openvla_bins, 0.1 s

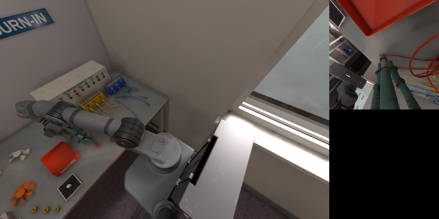R -467 185 695, 61 63 48, -70 15 70, 24. Base. Camera 727, 0 -58 -82

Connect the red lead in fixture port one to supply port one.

132 129 129 128 128 128 48 128 128 128
